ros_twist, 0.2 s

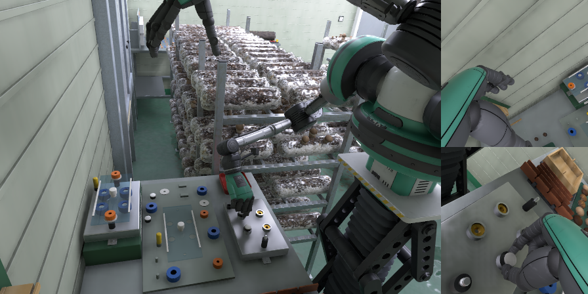R 325 -192 55, 1 0 -100, -26 97 0, 7, tips 16 31 124, 16 61 126, 7 45 63, -10 43 56, -22 42 51. L 533 -50 606, 0 0 -100, -100 0 0, 96, tips 15 12 123, 21 -106 124, 4 -106 125, -13 -107 122, -28 -104 102. Base. Camera 604 525 720, -22 -85 -48, -97 22 6

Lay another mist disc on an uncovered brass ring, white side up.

right_twist: {linear: {x: 0.001, y: -0.005, z: 0.002}, angular: {x: 0.00, y: 0.00, z: 0.00}}
right_gripper: {position: 0.007}
right_thumb: {thumb_x: 0.000, thumb_y: -0.040, thumb_z: 0.010}
right_index: {index_x: -0.001, index_y: 0.035, index_z: 0.010}
right_middle: {middle_x: 0.000, middle_y: 0.000, middle_z: 0.000}
right_ring: {ring_x: 0.000, ring_y: 0.000, ring_z: 0.000}
right_little: {little_x: 0.000, little_y: 0.000, little_z: 0.000}
left_twist: {linear: {x: 0.000, y: 0.000, z: 0.000}, angular: {x: 0.00, y: 0.00, z: 0.00}}
left_gripper: {position: 0.096}
left_thumb: {thumb_x: 0.000, thumb_y: 0.000, thumb_z: 0.000}
left_index: {index_x: 0.000, index_y: 0.000, index_z: 0.000}
left_middle: {middle_x: 0.000, middle_y: 0.000, middle_z: 0.000}
left_ring: {ring_x: 0.000, ring_y: 0.000, ring_z: 0.000}
left_little: {little_x: 0.000, little_y: 0.000, little_z: 0.000}
cmd_vel: {linear: {x: 0.000, y: 0.000}, angular: {z: 0.00}}
